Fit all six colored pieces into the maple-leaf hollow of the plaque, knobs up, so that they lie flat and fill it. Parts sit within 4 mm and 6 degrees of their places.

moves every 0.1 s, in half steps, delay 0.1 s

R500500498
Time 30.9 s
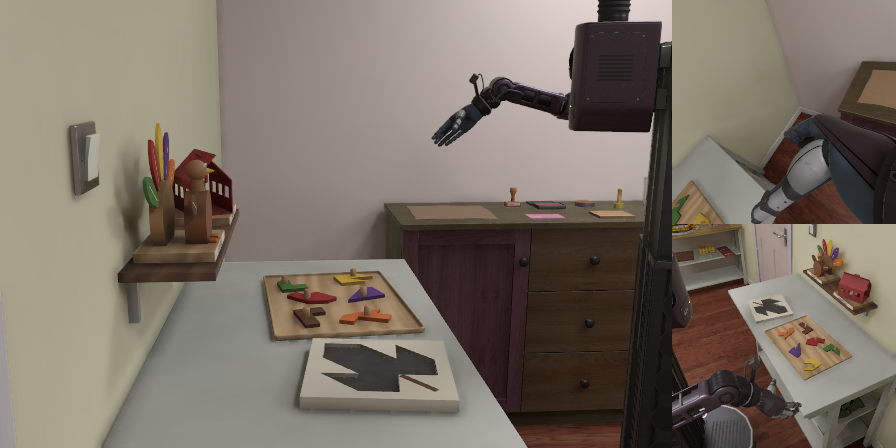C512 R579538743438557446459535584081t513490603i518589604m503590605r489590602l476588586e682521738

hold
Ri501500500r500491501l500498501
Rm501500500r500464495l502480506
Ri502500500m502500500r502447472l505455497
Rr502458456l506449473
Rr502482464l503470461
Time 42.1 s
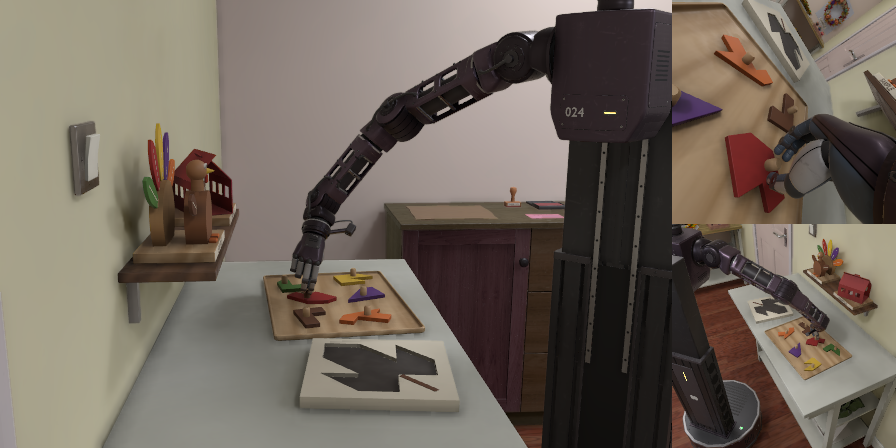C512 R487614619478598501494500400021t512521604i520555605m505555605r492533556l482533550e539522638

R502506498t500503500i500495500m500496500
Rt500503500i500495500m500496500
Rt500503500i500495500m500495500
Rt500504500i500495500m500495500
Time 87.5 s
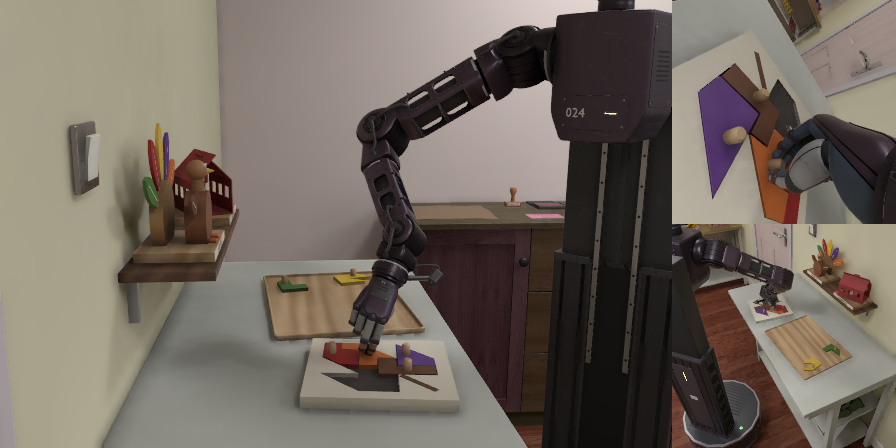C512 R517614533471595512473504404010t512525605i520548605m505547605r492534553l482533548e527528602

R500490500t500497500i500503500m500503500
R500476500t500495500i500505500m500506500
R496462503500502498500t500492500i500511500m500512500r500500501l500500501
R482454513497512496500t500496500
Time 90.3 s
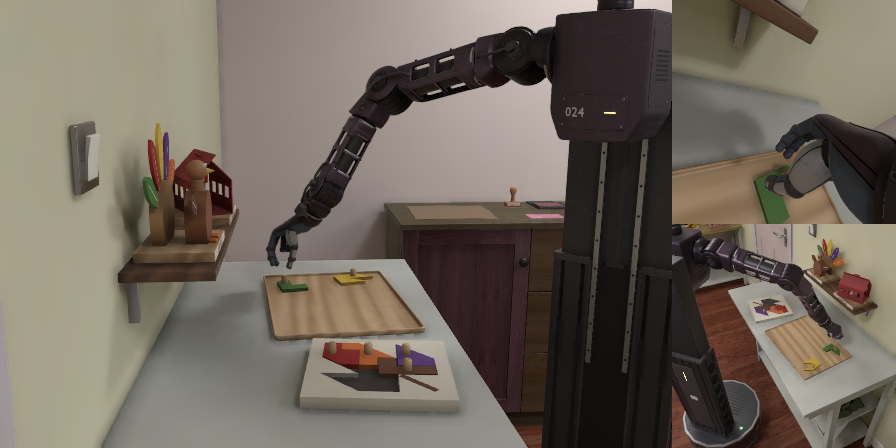C512 R471605640488598484421501561030t512518605i520560605m505560605r492534556l483533550e533507639

R509534537497516505500
R506524513500508502500
hold
hold
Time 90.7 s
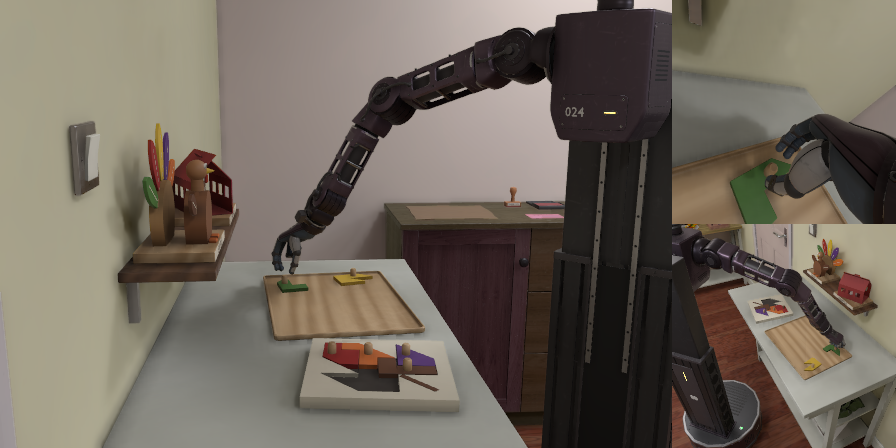C512 R472610647484597483428500569030t512518605i520560605m505560605r492534556l483533550e534512638

hold
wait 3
R501500496
hold
hold
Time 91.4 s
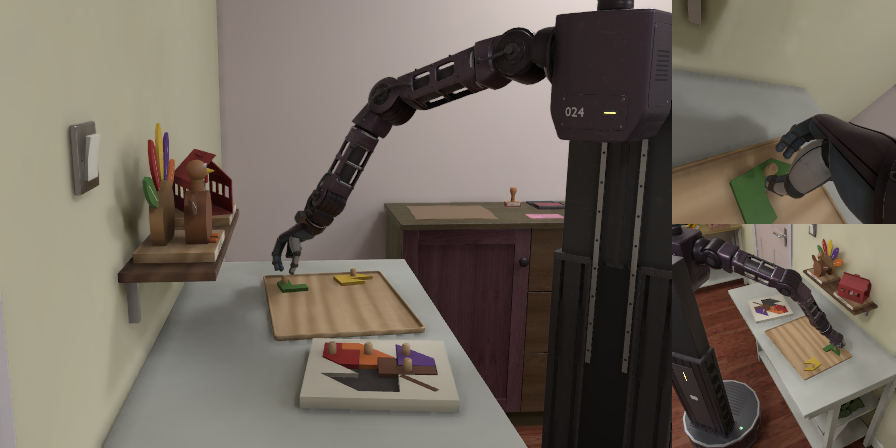C512 R472610647485597484428500569030t512518605i520560605m505560605r492534556l483533550e534513638

hold
R502508500t500507500i500495500m500495500
R504516499e496520486
R504524497t500506500i500495500m500494500
R502522498t500506500i500494500m500494500
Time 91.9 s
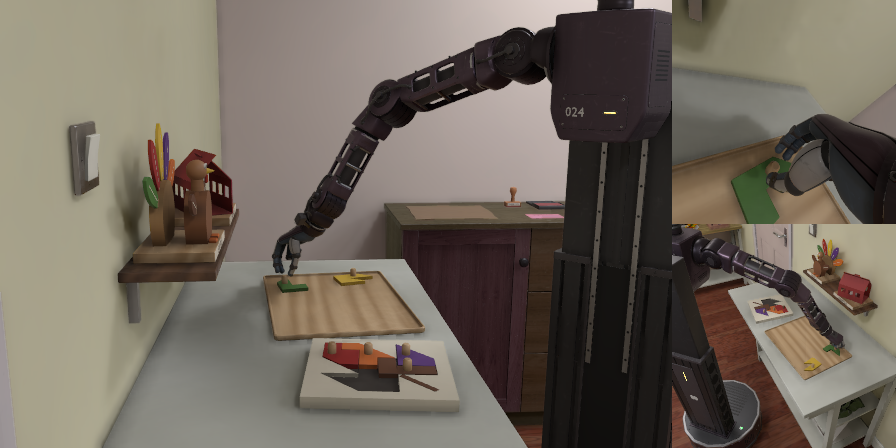C512 R472612647485597484428500569021t512523605i520557605m505557606r492534556l483533550e534514637

R502520498t500505500i500495500m500494500
R502514500t500506500i500494500m500494500
Ri500494500m500494500
Rt500503499i500498499m500499499l500500499
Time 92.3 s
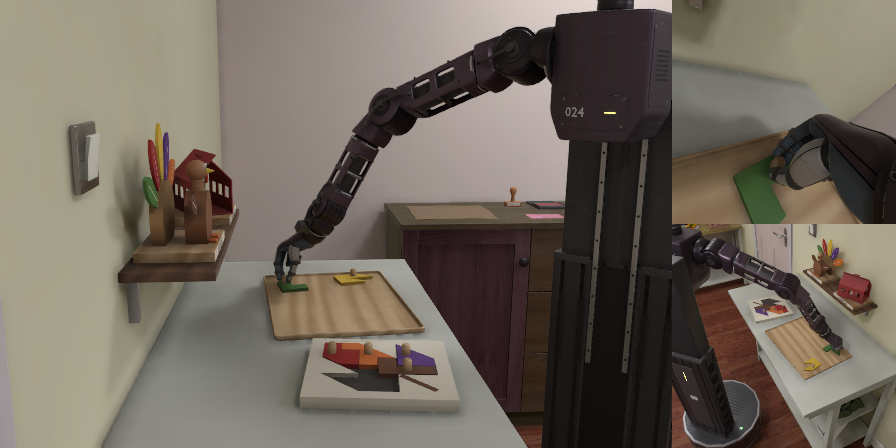C512 R472616646485597484428500569010t512528605i520551606m505550606r492534556l483533550e534518635

Rr500500499
Ri499500499r500500498
Rl500500499
hold
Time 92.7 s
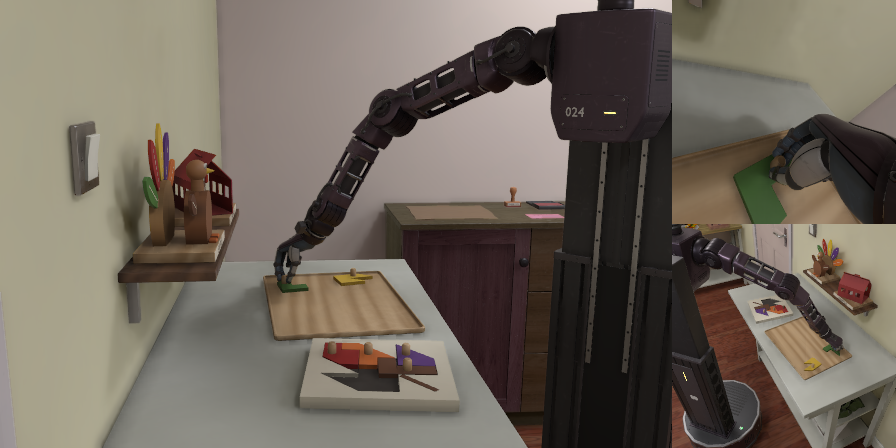C512 R472616646485597484428500569009t512528605i520551605m505550605r492534554l482533549e534519634

hold
R502480498
R501460496
R500432486500496500500
R497420466500492500500
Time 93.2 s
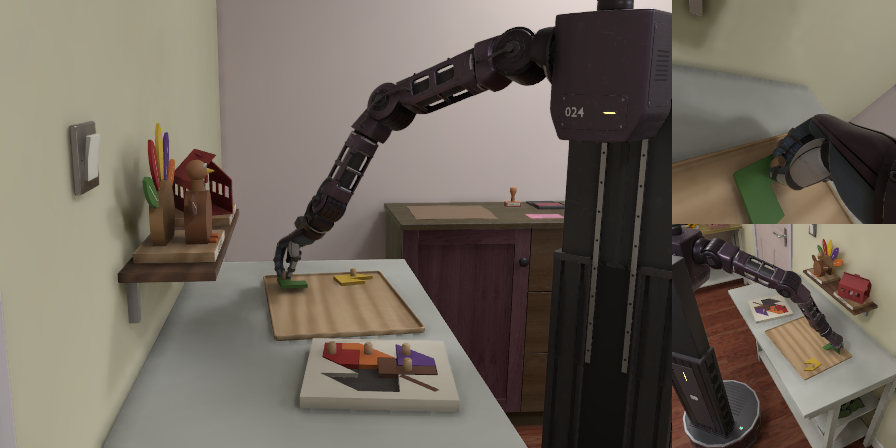C512 R472612646485597484428500569010t512528605i520551605m505550605r492534554l482533549e534515636

R492426432500484500500
R490448400500478500500
R491472376500472498500
R494488370500470500500
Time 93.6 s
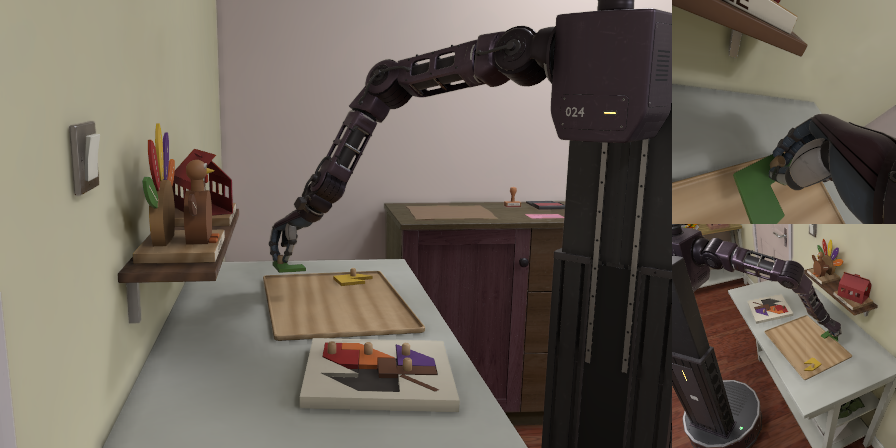C512 R471600633486598483421500561010t512528605i520551605m505550605r492534554l482533549e532503639

R499498367500470500500
R504500368500470500500
R508498368500470500500
R512498369500470500500
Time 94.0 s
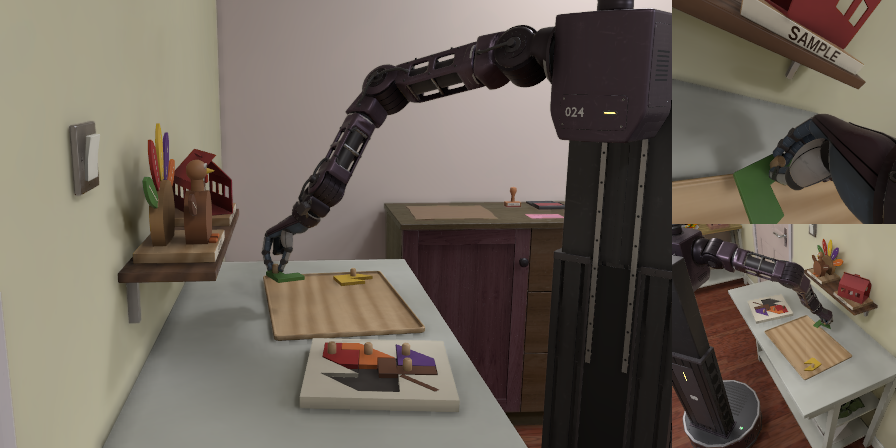C512 R470600609490598481411500545010t512528605i520551605m505550605r492534554l482533549e531506636

R518498368500470500500
R522500370500470498500
R526500369500470500500
R530500372498470500500
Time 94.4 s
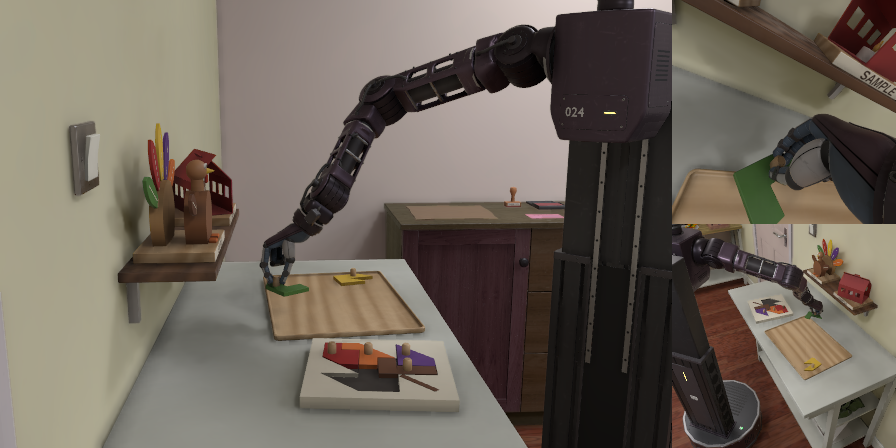C512 R473600584495598480404500526010t512528605i520551605m505550605r492534554l482533549e529512630

R537498374498470500500
R541498375500470500500e489528449
R545498376500472500500
R549500378500470500500
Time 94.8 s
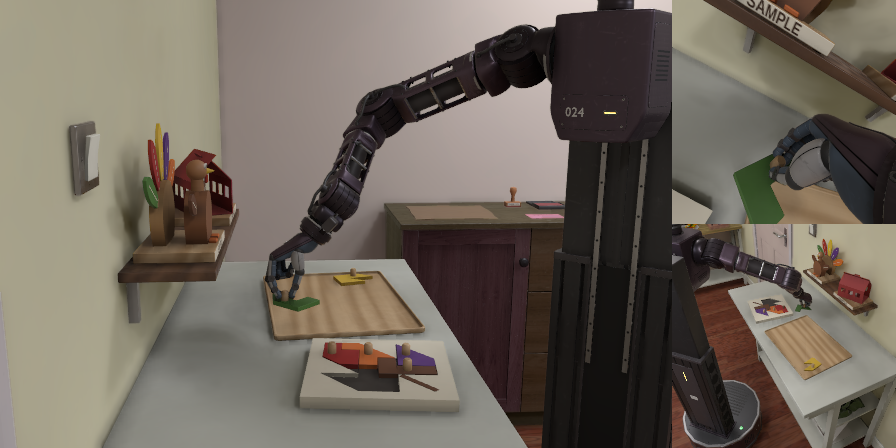C512 R480599561499598479400500507010t512528605i520551605m505550605r492534554l482533549e527518621

R554500381500470500500
R556498385500470500500
R559498389500472500500e497524438
R563498390500470500500e499522434
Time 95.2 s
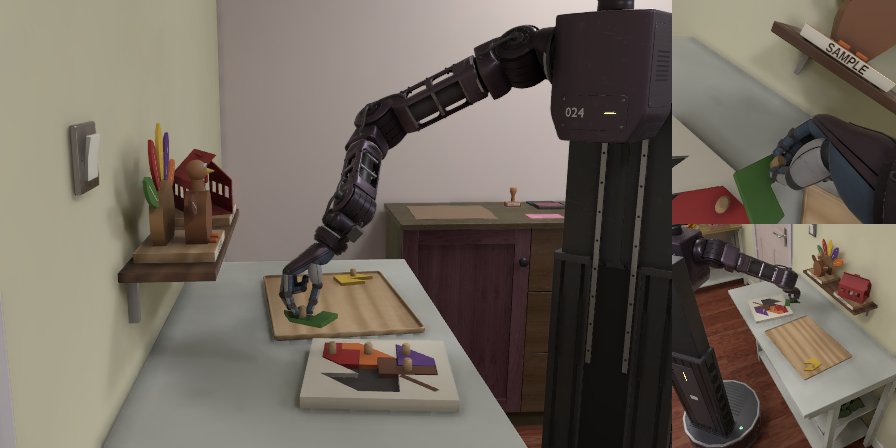C512 R489600539503598479401500489010t512528605i520551605m505550605r492534554l482533549e526524611

R568498393500470500500e501520433
R570500397500470500500
R575500401500470500500
R574504407500472500500
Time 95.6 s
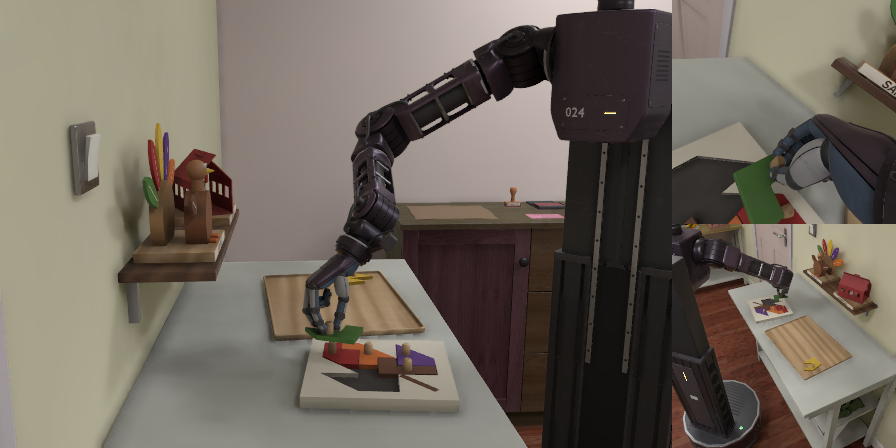C512 R502600519507598480405500470010t512528605i520551605m505550605r492534554l482533549e526528598

R569512418500476500500
R561522431500480500500e516518443
R542534456500486500500e518518457
R525538476500490500500
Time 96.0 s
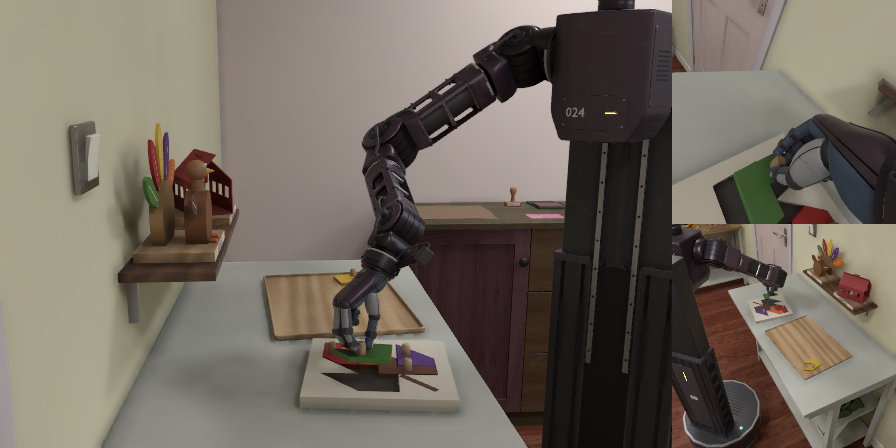C512 R514603504510598482410501455010t512528605i520551605m505550605r492534554l482533549e529533587

R511528492
hold
R502500500
hold
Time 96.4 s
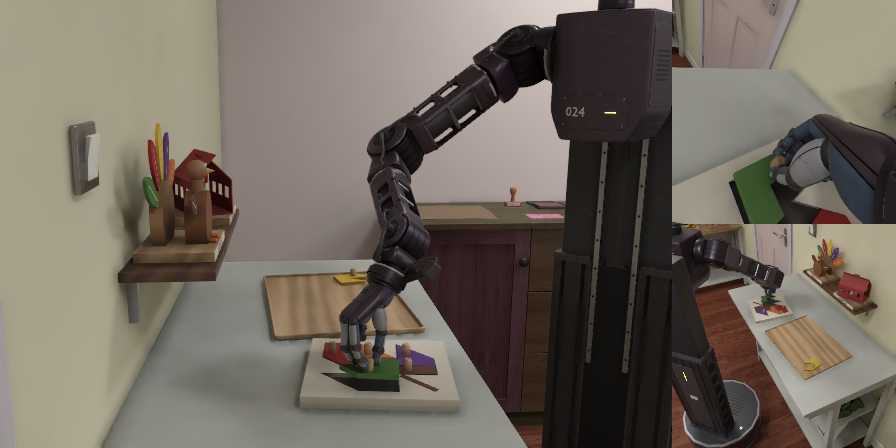C512 R515607502510598482412501453010t512528605i520551605m505550605r492534554l482533549e531535583

hold
hold
hold
R502498502
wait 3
R502504500500498500500
R502508500502496500500
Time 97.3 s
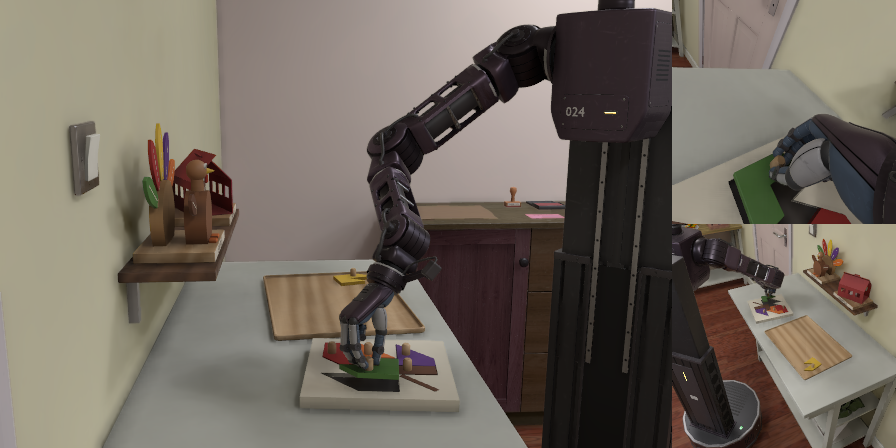C512 R515607502510598482412501453010t512528605i520551605m505550605r492534554l482533549e531535583

R504516499502496498500
R504520499502496498500
R504516499
hold
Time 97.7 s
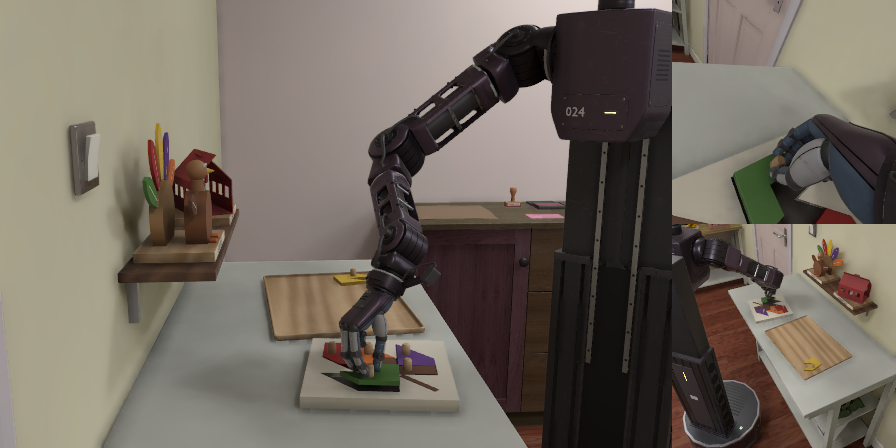C512 R516610502512598484413502450010t512528605i520551605m505550605r492534554l482533549e532536582

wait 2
R502502500
R502504500
R502508500
R502510500
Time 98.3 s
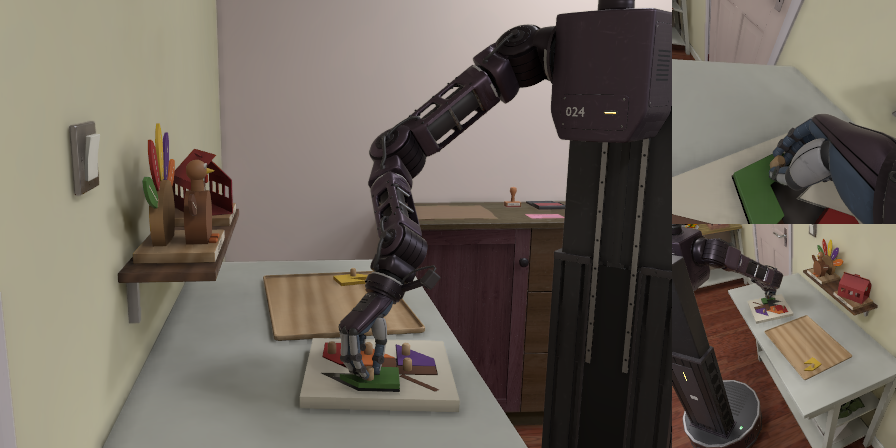C512 R516611502512598484413502450010t512528605i520551605m505550605r492534554l482533549e533536582

R502510500
R504510499
R502508500
R502506500
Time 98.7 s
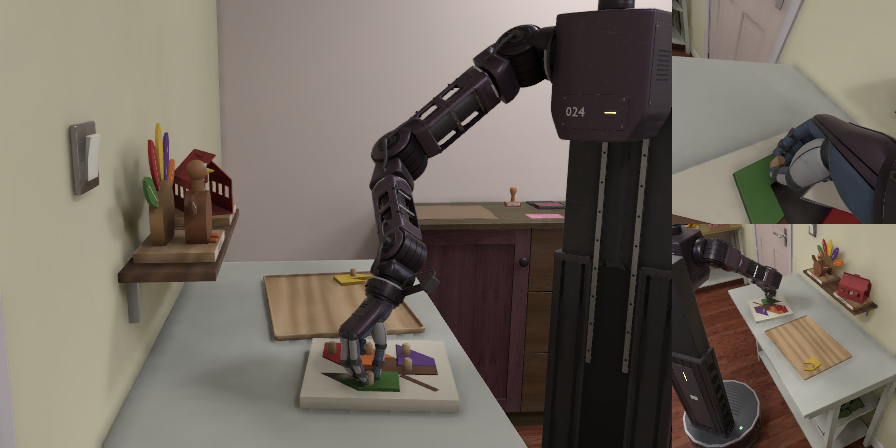C512 R516613502512598484413502450010t512528605i520551605m505550605r492534554l482533549e533537581

R502502500
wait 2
R502500500t500502500
R502498500t500499500i500499500m500499500
R502494500t500498500i500502500m500502500
R502488500t500496500i500505500m500505500
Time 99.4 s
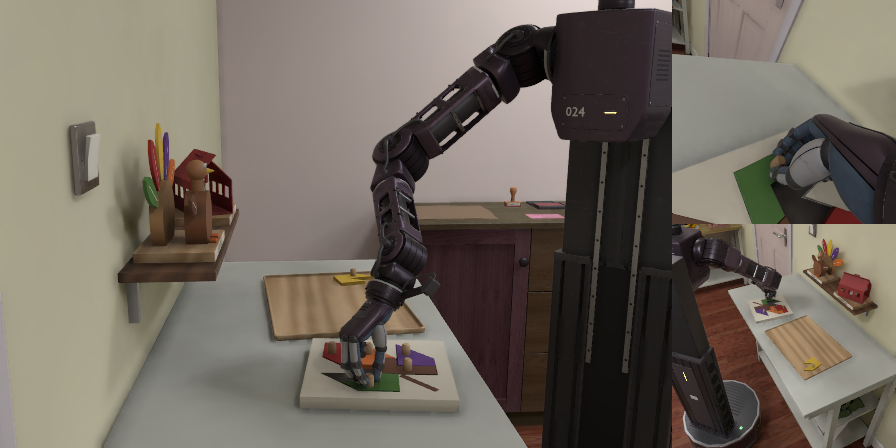C512 R516614502512598484413502450010t512528605i520551606m505550605r492534554l482533549e534538581

R500474500t500490500i500511500m500511500
R495458507500502500500t500492500i500508500m500508500r500500501l500500501
R477452525502512502500i500504500
R457454551502524502500r500500501e472470542
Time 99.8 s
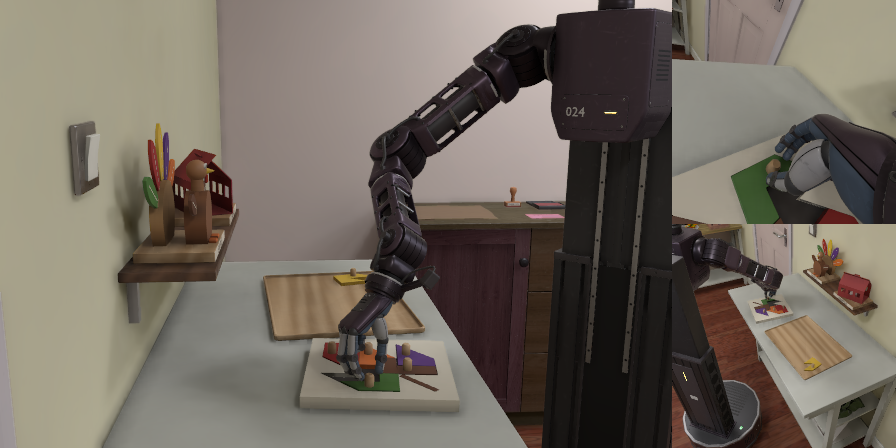C512 R515610502512598484413502450027t512520605i520560606m505559605r492534554l482533549e532536582

R438468575502536502500r500500501
R428482591502542502500
R427494601504544501500
R430498605504544501500
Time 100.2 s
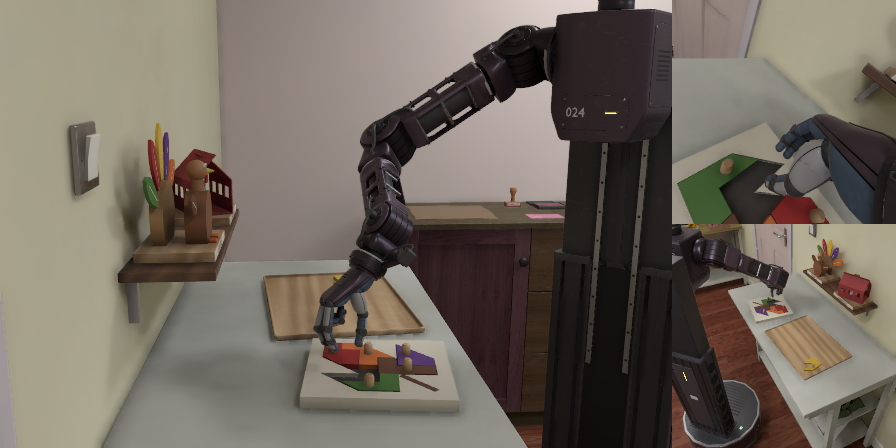C512 R505604515508598483405502469029t512518605i520561606m505560605r492534555l482533550e528532591

R437500610504546501500e492482556
R445500611504546501500e493480553
R449498614506546501500e495478553
R456498615504544501500e499480553
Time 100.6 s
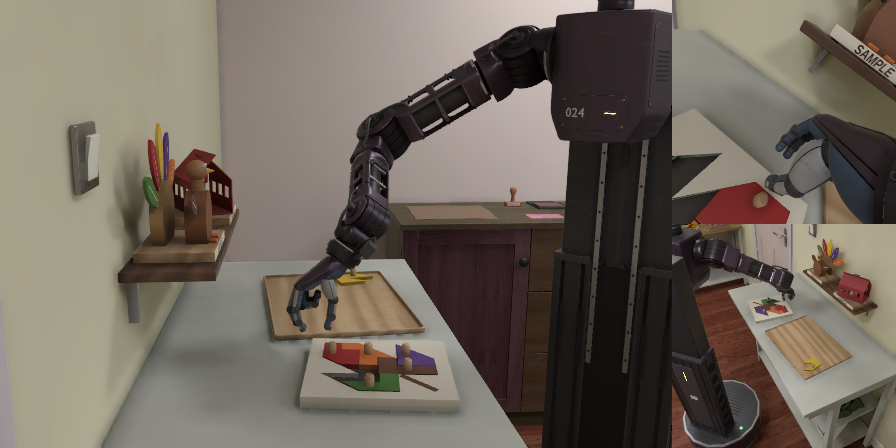C512 R492604535502599484400502497029t512518605i520561606m505560605r492534555l482533550e527529602

R462500616504544499500
R466500618504544499500
R474500619506546499500
R479498620506546499500
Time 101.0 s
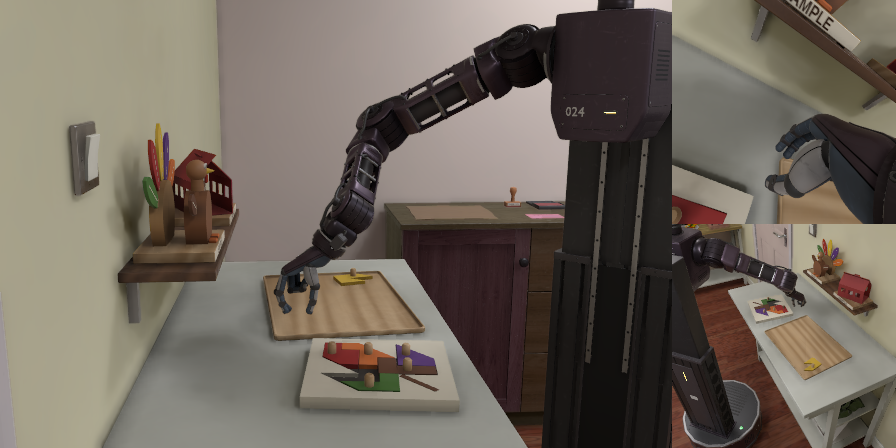C512 R484604557498599486403502526029t512518605i520561606m505560605r492534555l482533550e527525612

R487498621504544499500
R491498620504544499500
R499498619504544499500
R505498619506546497500
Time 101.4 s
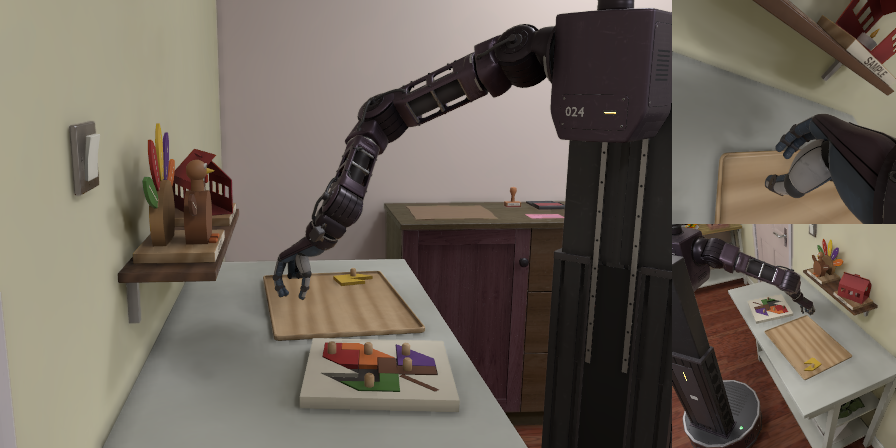C512 R481604580495599490415501553029t512518605i520561606m505560605r492534555l482533550e528520622

R511498618504544497500
R517500619504544497500
R522500616504544497500
R528500615504546497500
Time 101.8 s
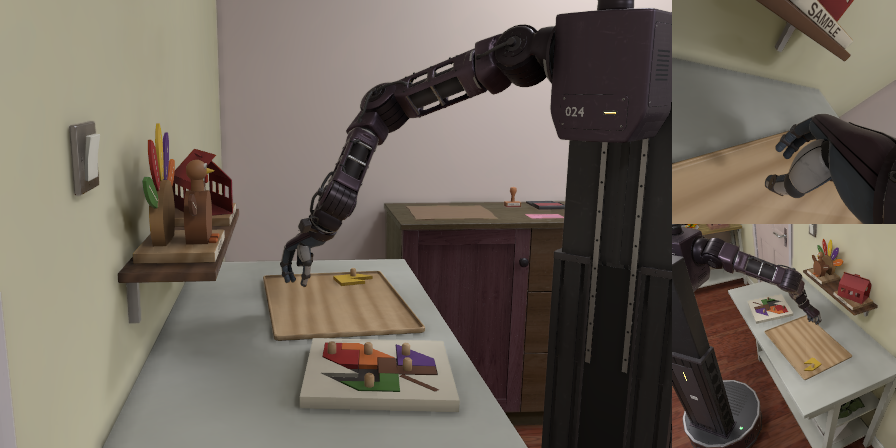C512 R482603603494600493434501575029t512518605i520561606m505560605r492534555l482533550e530515630

R534498612503544495500
R540498612503546495500
R546498609503546495500
R549500604503546495500
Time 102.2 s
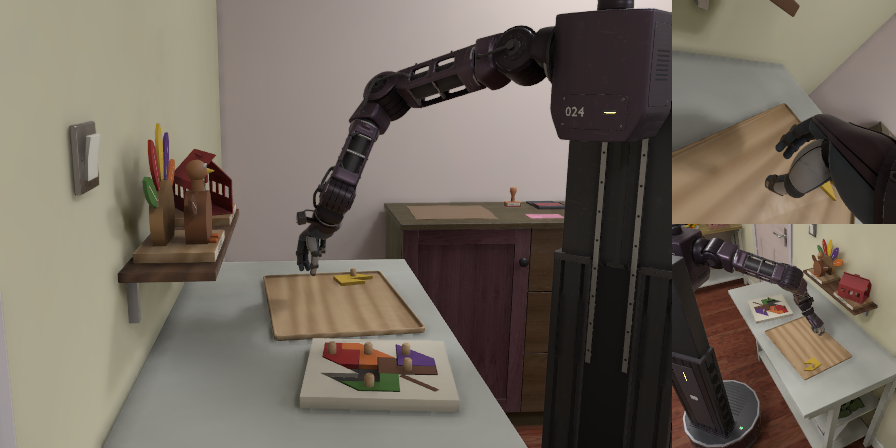C512 R488604624495600497458501591029t512518605i520561606m505560605r492534555l482533550e532509636

R555498603503544495500
R561498601501544496500
R564500596501544496500
R567502589501544496500
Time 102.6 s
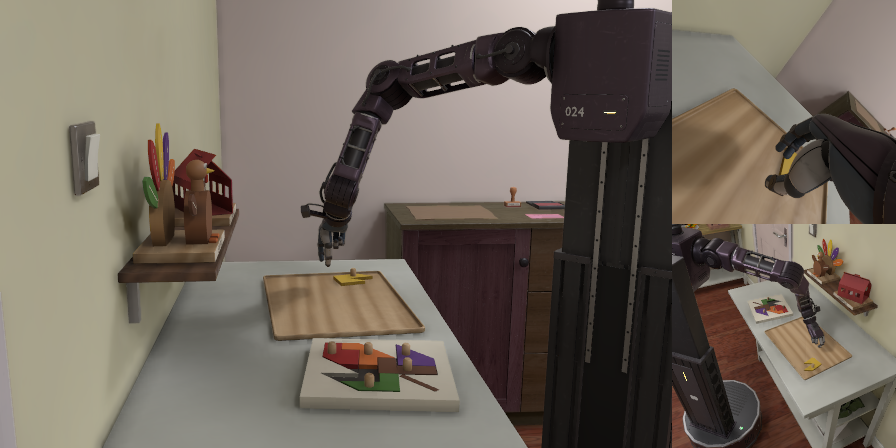C512 R498604644497600499486500599029t512518605i520561606m505560605r492534555l482533550e533503640

R564510578501540496500
R558518565499534496500
R541530545500524498500
R526534525500514498500
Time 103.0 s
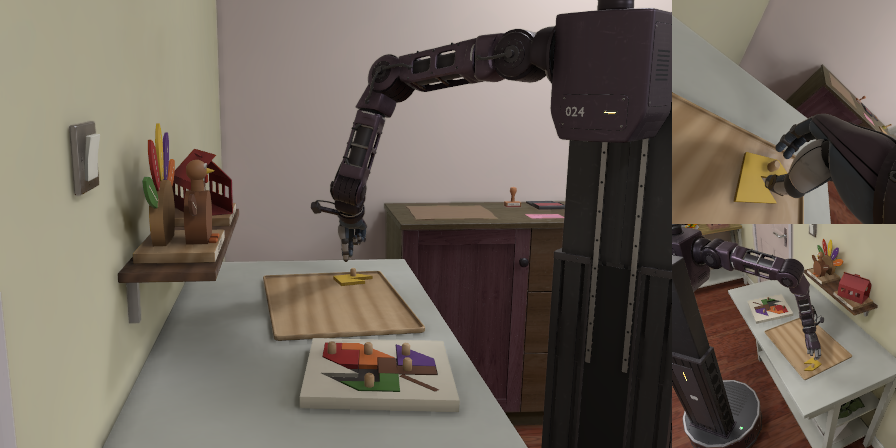C512 R510605659499600500512500599029t512518605i520561606m505560605r492534555l482533550e534500642

R513526508
R506512501502502500500
hold
hold
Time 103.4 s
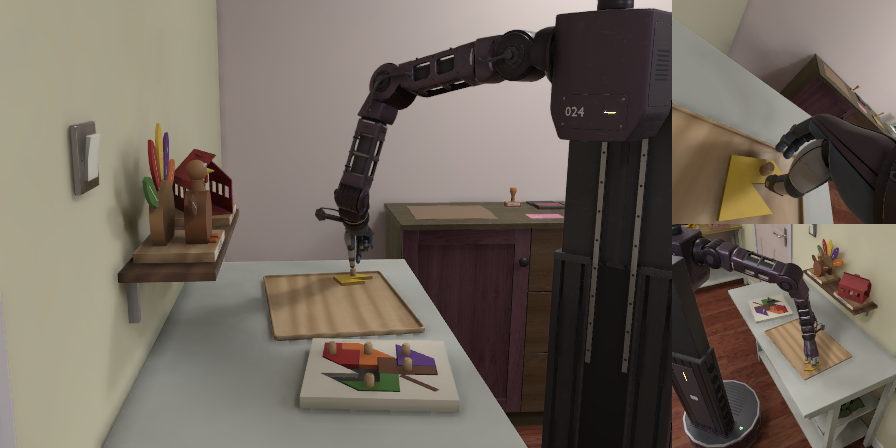C512 R513610663500600500519500598029t512518605i520561606m505560605r492534555l482533550e535505642

hold
hold
hold
R499498496
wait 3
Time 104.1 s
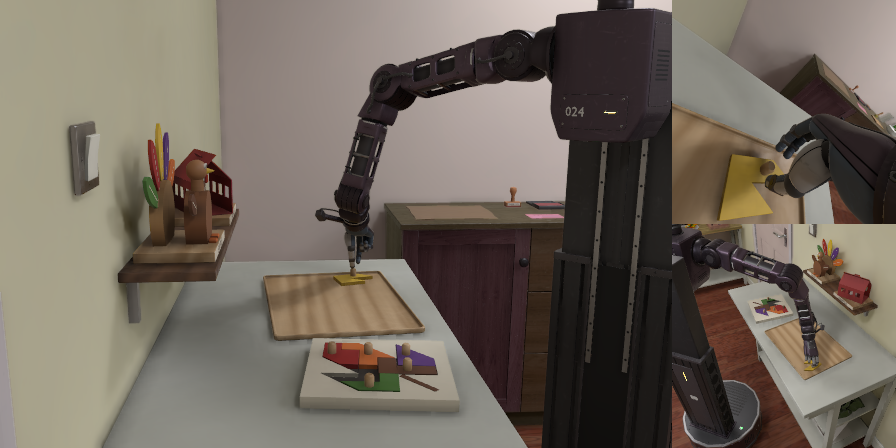C512 R513611663500600500519500598029t512518605i520561606m505560605r492534555l482533550e535505642

R502508498t500507500i500494500m500495500
R502518498
R502524498t500507500i500494500m500495500e499528490
R502524498t500506500i500494500m500495500
R499520496500500500500t500506500i500494500m500495500
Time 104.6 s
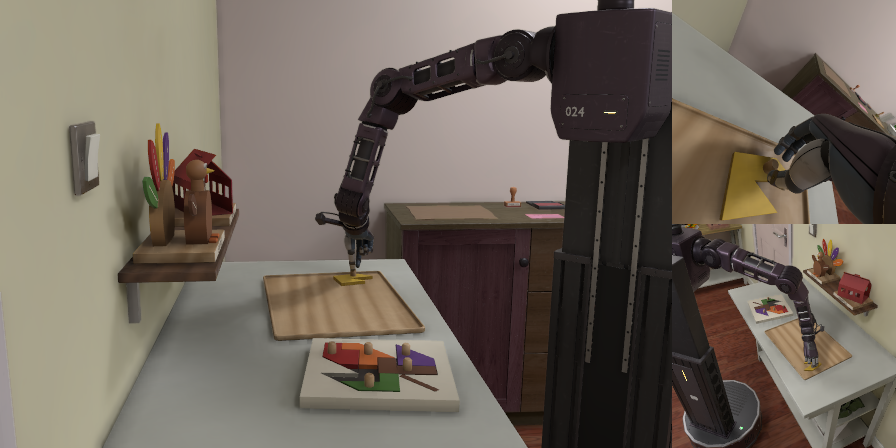C512 R513613663500600500519500598018t512525605i520555606m505555605r492534555l482533550e535508641

R502514498t500506500i500494500m500495500
Rt500502499i500498499m500495500
R502502498m500497500
Rt501506498i499496499m500500499r500500499
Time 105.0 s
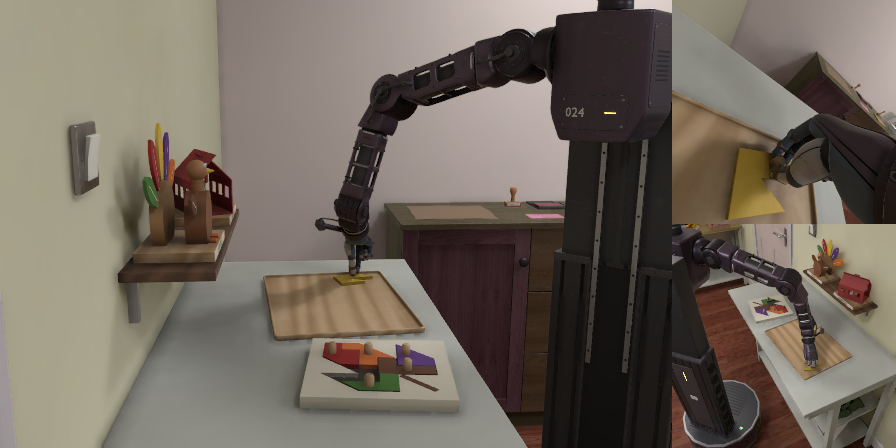C512 R513616663500600500519500598009t512528605i521550606m505550606r492534555l482533550e535510640

Rl500500499
Rr500500498
Rt501505499m500499500
hold
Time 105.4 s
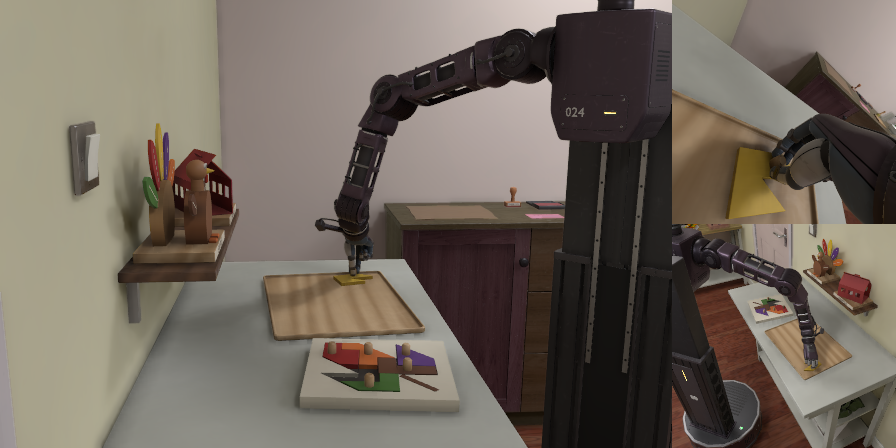C512 R513616662500600500519500598008t512529605i521550606m505550605r492534554l482533549e535511640

R502490498
R502472498
R497448494500496500500
R488426486500490500500
R471422464500478500500
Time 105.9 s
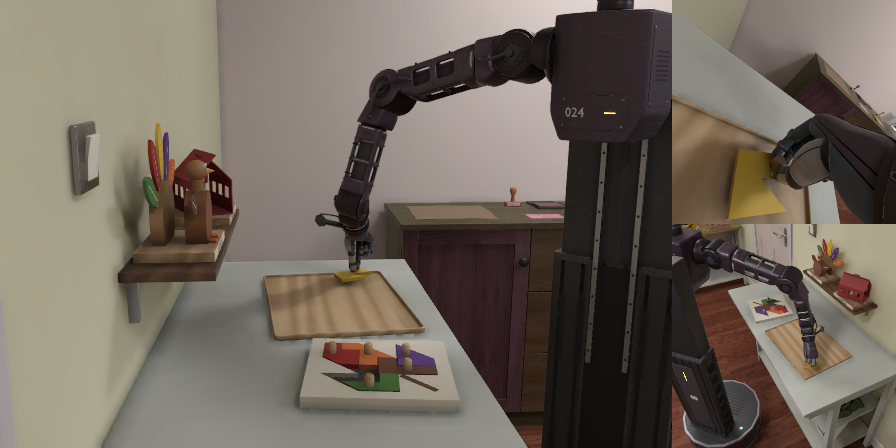C512 R513612662500600500518500598009t512529605i521550606m505550605r492534553l482533549e535506641

R449436439500462500500
R436460418500448500500
R430482407500442500500
R433494398500438500500
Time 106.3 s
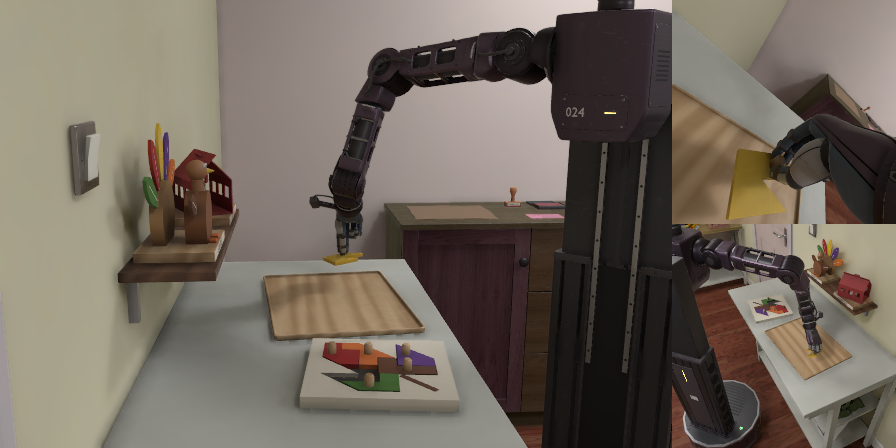C512 R505600653500600500497500600008t512529605i521550606m505550605r492534553l482533549e534497642

R437500394498438500500
R442498389498438500500
R448498386498440502500
R455500383498440502500
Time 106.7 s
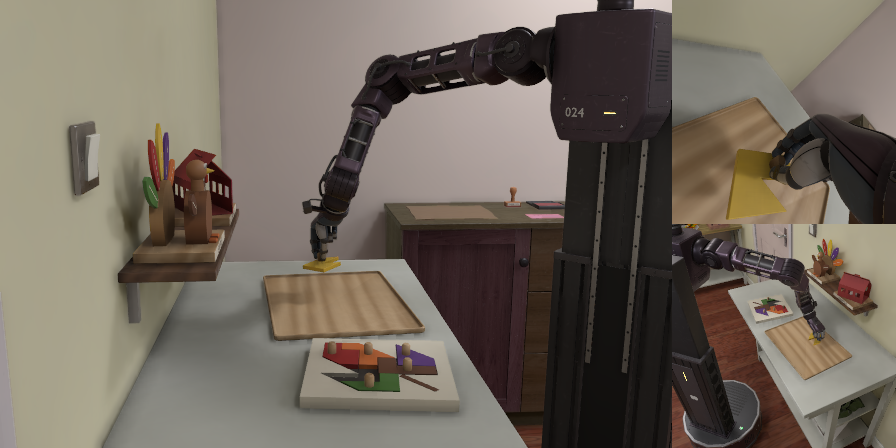C512 R492599634501600499458501591008t512529605i521550606m505550605r492534553l482533549e532501640

R461500382498440500500
R469500379498440500500
R474498376500440500500
R480500374500438502500e487530463
